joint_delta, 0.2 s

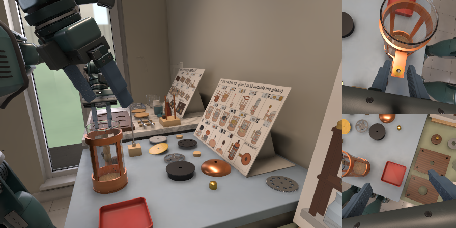R joints 122 88 -102 136 -83 79 19, 361 -284 312, 38 21 -90, 51 -86 1, 107. L joints 96 48 -110 128 -90 45 -13, 339 60 170, 0 -51 -86, -100 0 0, 32. Torso joints 437. Base. Camera 367 -678 367, 26 93 -24, 96 -29 -6

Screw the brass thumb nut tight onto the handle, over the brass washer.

R491487495491495493497460 L506502506502511506498500 B500500500
